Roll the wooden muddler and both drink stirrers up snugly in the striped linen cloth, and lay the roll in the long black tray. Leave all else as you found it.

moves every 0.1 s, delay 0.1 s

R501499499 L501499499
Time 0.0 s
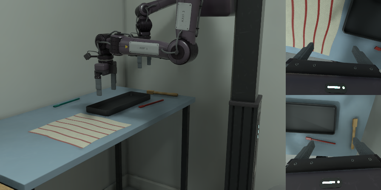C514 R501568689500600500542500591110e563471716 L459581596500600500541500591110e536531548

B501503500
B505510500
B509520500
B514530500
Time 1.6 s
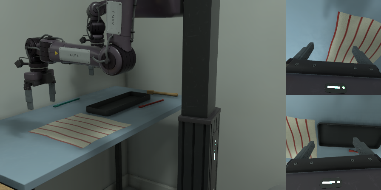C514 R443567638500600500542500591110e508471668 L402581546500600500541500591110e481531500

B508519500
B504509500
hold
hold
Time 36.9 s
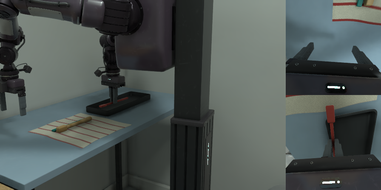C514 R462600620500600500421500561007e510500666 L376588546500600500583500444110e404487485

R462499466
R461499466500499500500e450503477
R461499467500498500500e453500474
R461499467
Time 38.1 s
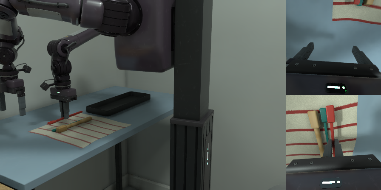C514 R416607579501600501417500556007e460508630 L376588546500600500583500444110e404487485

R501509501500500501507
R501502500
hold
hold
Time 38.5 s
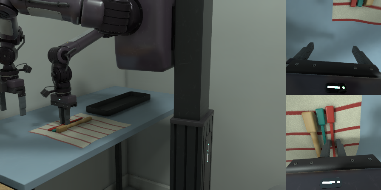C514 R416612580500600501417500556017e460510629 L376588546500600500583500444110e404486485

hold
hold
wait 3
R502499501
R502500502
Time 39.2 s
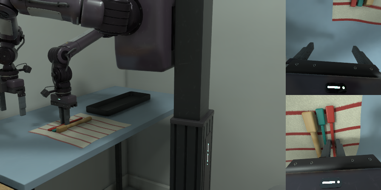C514 R416612580500600501417500556014e460510629 L376588546500600500583500444110e404487485

R502500502
hold
R502499500
hold
R501497500
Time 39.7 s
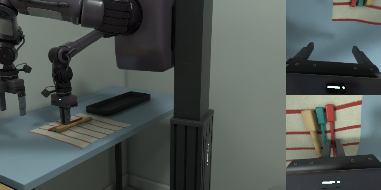C514 R416612580500600501417500556014e460510629 L376588546500600500583500444110e404487485

R501485500
R502473503500500500517 L502500502500500500460
R503473516499500500500 L507505509500500500460
R505480530499500499500 L513510517500500500460
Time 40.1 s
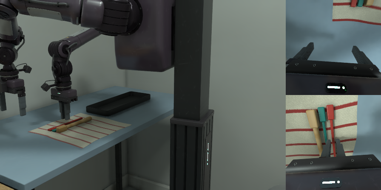C514 R416605581500600500417500556014e461507631 L376589547500600500583500444110e404487485

R507490541 L518515525499500499460
R508498545499500499500 L521519530499500499460
R508502546499500499500e520494522 L521520530499500499460
R507501542499500499500 L520518528500500499468
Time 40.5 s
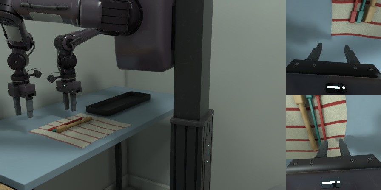C514 R419601599501600499417502556031e469504642 L383596558502600499583498444055e403491494

R506500533 L516514522
R505500523500500499500 L511509515500500500500
R503500512 L506504507
L502501501
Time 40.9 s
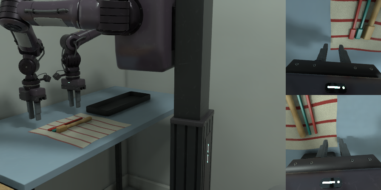C514 R420602613502600498417503556031e476502649 L389602567503600498583497444030e404497504

R501499499
hold
hold
hold
R500499499
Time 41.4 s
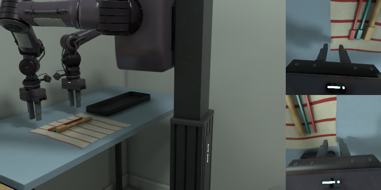C514 R420602613503600498417503556031e476502649 L389602567503600498583497444030e404497505

L501499500
hold
hold
hold
R501513499 L501511499
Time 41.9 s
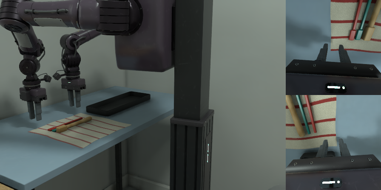C514 R420602613503600498417503556031e476502649 L389602568503600498583497444030e404497505

R501525499 L501524499
R501527500 L501527498e502515512
R500521500500500500490 L501521499500500500490
R502512498 L504511498
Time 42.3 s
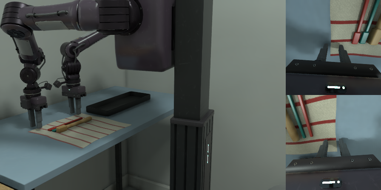C514 R420611613503600498417503556031e475506648 L389611567503600498583496444030e405502507

R505503497500500500480 L505503496500500500479
R506502496 L506502495
R507502495500500499469 L507502495499500499468
R506502496 L506502495
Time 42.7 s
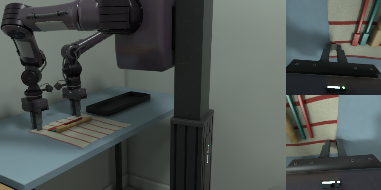C514 R421613612503600498417503556011e474507647 L391613567503600498583497444011e405503507

R504502498 L504502496
R504502498 L503502497
hold
hold
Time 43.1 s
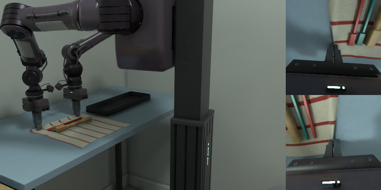C514 R422613611503600499417503556002e475508648 L392613566503600498583497444001e405503506

hold
hold
hold
R508489496502500503500 L508489494502500503500
R514476491505500507500 L513477490505500507500
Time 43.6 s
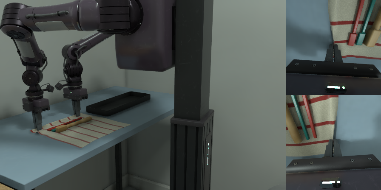C514 R423612611502600499417503556002e475508648 L392612566502600498583497444001e405503506

R518469487508500511500e512482512 L517470487508500511500
R523471484509500513500 L522471484509501513500
R525478483510500514500 L525477482510501514500
R526486482510500513500 L526485481510500514500
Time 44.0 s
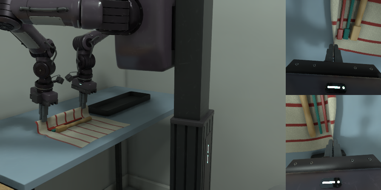C514 R431600605484598510419481555002e480501653 L400600560485598511581519445001e403495491

R525495482509500512500 L525495482509500513500e501500479
R524504483509500511500e477502481 L524504483508500511500e501506489
R524511484508500511500e465499469 L524511484507500511500e500513492
R521514485508500511500e459501459 L522514486507500510500e501523490
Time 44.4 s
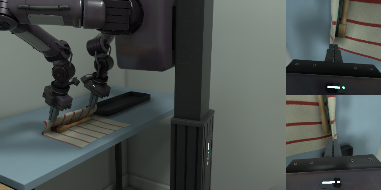C514 R442600598466591523424459551002e475502648 L411599552467591523576541449001e403495481

R515516490506500509500e466505459 L515516490507500509500e503526485
R508517495505500506500e476508465 L507518494505500507500e503524485
R503518499504500505500e485513475 L503518499504500506500e504520489
R500517501503500505514e492516484 L500517501503500505514e503514494
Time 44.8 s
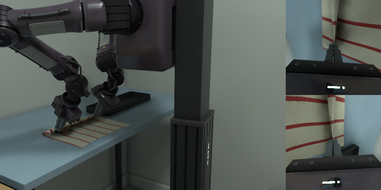C514 R447607594455584530430446546002e461504631 L417607549456584530570554453001e404505476

R500511501 L499510501502500503500e501506498
L500503501
hold
hold
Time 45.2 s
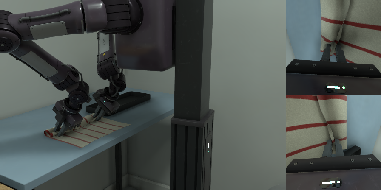C514 R446610595452581532432442545014e459508627 L416610549452582532568558455015e405509474

hold
hold
hold
R509491495e494494490 L509491495e504505485
R517481489499501499516e486482476 L517481490499501498516e508508473
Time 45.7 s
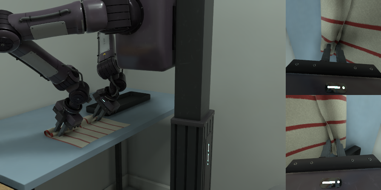C514 R447610595452582532432442545016e458508627 L416610549452582532568558454015e405509474

R523480484497500495500e488475482 L523480485497501494500
R528486481494500490500e498479500 L528487481493500490500
R532492479490500486500 L531492480490500487500e504517501
R536497478488500483500 L534496478487500484500
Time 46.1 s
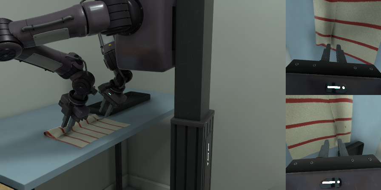C514 R458603587461588527427453549030e455500620 L427603541462589527573547450017e409513465

R538498475487501481500 L537498475486499482500e494498514
R538497473486500481500 L538497473486499481500e492484518
R533497476488500484500 L533497476487500484500e491482516
R526498481491500488500 L526497482490500488500e493484514
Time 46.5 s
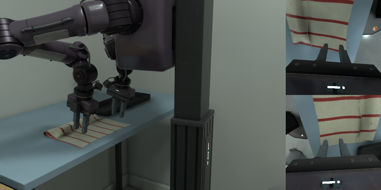C514 R474602577487599509418485555031e460499631 L443601531488599509582516444030e407513469

R516498489494500492500 L516498489494500492500e496487508
R507499495 L507499495
hold
hold
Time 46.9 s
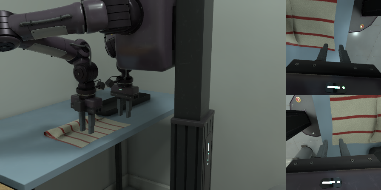C514 R479601573497600502417497556031e463500635 L448601527497600502582504444030e405508473

hold
hold
R501500501 L501500501
hold
R502500501 L501500501
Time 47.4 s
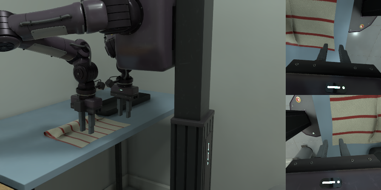C514 R479601573497600502417497556031e463500635 L448601527497600502582504444030e405508473

hold
R501500500
hold
R501503500 L501503501
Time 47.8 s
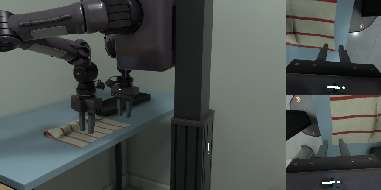C514 R479601573497600502417496556031e463500635 L448601527497600502582504444030e405508473

R499514501 L499515502
R498525502 L498525502499499500500
R498527502 L498526502
R499521501500500500490 L499522501500500500490
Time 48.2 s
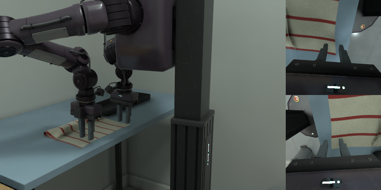C514 R478609574497600502417497556031e464505636 L447609528497600501583503444030e406512474

R499511501 L499512501
R498503502500500501480 L498502502501500501479
R495502504 L497502503
R496502503500500500494 L494502505500500501472
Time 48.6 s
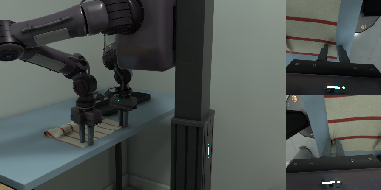C514 R477613574497600502417496556011e465508636 L447613528497600502583503444020e407515474

R496502504500500500495 L496502504
R497502503 L497502503
R498502502 L498502501500499500500
hold
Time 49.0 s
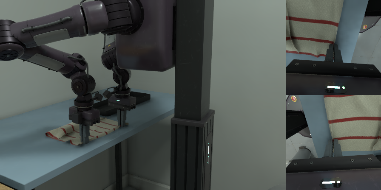C514 R476613575497600502417496556004e465507637 L445613530497600502583503444001e406515474

L499502500500500500500
hold
L500502500
hold
R500502501
hold
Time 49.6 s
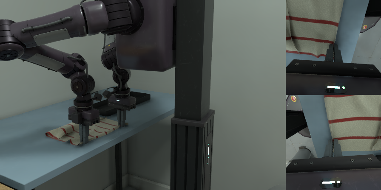C514 R476613575497600502417496556004e465507638 L445613530497600502583503444001e406515474

hold
R493488506500500499500e502484506 L493487505499500499500
R485473511499500498500 L486473510
R478465516498500498500 L479465515498500498500e494472505
R474465520498500497500 L474465520498500497500e494464510
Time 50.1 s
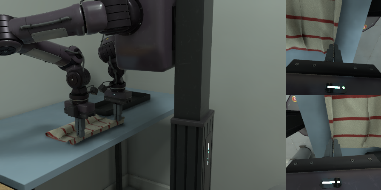C514 R471605578499600501417499556002e467501640 L440605533499600501583502444001e405511474

R468472524497500496500 L467472524497500496500e495468513
R463480526497500495500 L463480527496500495500e497473520
R460485528497500495500 L461485528496499495500e498476526
R460488528497500495500 L460488528497500496500e499479527
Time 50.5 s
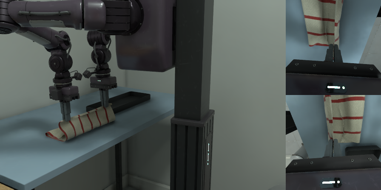C514 R456594589505600497417506556002e477489649 L425594544506600496583493444001e403497480

R461493527497500496500 L461493527497500496500e500483530
R462499526497500496500 L463498526497500496500e502492536
R466507525497500496500 L466507525498500496500e503503536
R469515523498500497500 L468515522498500497500
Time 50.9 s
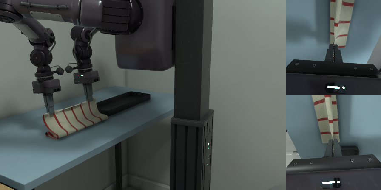C514 R438592601513599492418515555002e478486650 L407592556513599491582485445001e403490494

R472519520498500497500 L471519519498500497500
R476522517498501497500 L476521517498500498500
R483523512498501498500 L483523511498500498500
R490523507499500498500 L490523507498500498500
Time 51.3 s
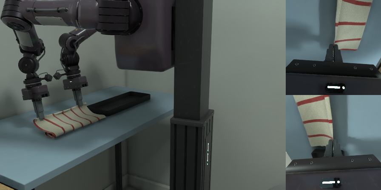C514 R425601610518598488419522555002e472492645 L395601564518598488581478445001e405496509

R494522504499500498500 L494522504499500498500
R496520502499500498514 L495520503499500498514
R498511501499500499500 L498512501
R500503500
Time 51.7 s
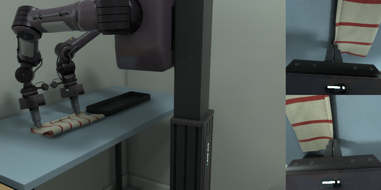C514 R423611611521597486420526554002e467499640 L392611566522597485580474446001e409504519

hold
hold
hold
hold
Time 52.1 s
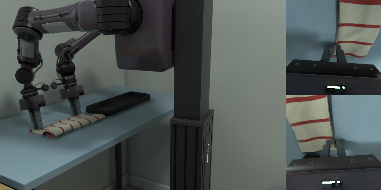C514 R423611611521597485420526554016e467499640 L392611566521597486580474446015e409505520

hold
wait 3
R501499499 L501499497
hold
R501499498
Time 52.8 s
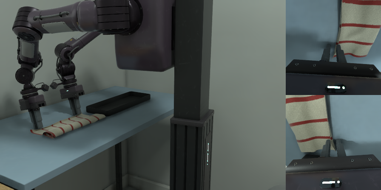C514 R422611611521597486420526554016e467499640 L392611566521597486580474446015e409505519

hold
R501499499
hold
R500490501e497492497 L500490499
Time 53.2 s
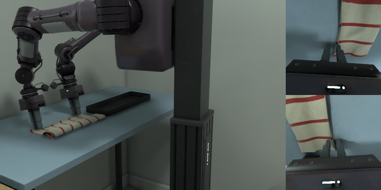C514 R422611611521597486420526554016e467499640 L392611566521597486580474446015e409505519

R498475502e500483499 L498475500e499490500
R504471499502500502540 L503471495501500502540e492488485
R519479493504500505540 L514479484503500505540
R528484487505500508540 L520484477505500508540
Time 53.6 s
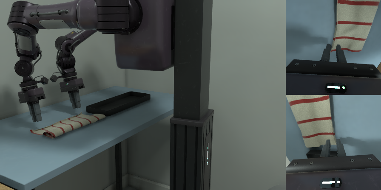C514 R424602611519597487419523555016e468493642 L392602565519597487580477445015e407501515

R535487483506500509540 L526487472507500509540
R539488482507500510540 L530488469507500510540
R535491484506500509540e516492511 L528491472506500508540
R526493488505500506540 L522493480505500506540
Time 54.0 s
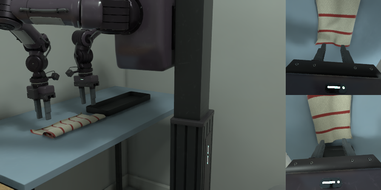C514 R439596605504600497417505556056e479488651 L404597552504600496583494444048e403495491

R515497493503500503527 L512496489503500503534
R505499498
hold
L501500500
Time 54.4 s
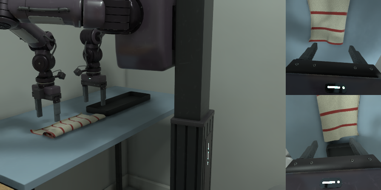C514 R444595602500600500417500556090e482487653 L408595548500600500583500444089e403494482

hold
R502499499
hold
hold
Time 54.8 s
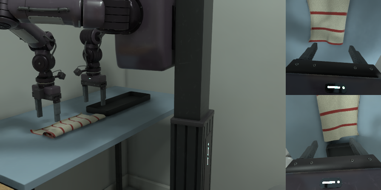C514 R444595602500600500417500556090e482487653 L408595548500600500583500444089e403494482

R501500500
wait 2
R504512498501500501500 L504512499501500501500
R506524496501500502500 L507524498501500502500
R505528497 L507528497501500502500
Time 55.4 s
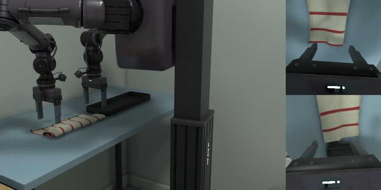C514 R445599602499600501417499556090e481488653 L409599548499600501583501444089e403495482

R503525498501500501500 L504525499
R502523499e498523500 L502523499e499509503
R501520500 L502520499
R501512500 L501511500
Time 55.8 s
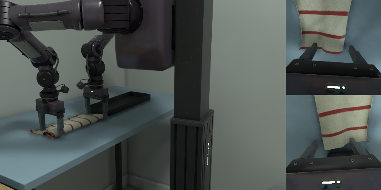C514 R446610601498600502417497556090e479497652 L410610548498600501583502444089e403501484

hold
L501499499
R501499500500499500477 L501499499500500500478
R501499500
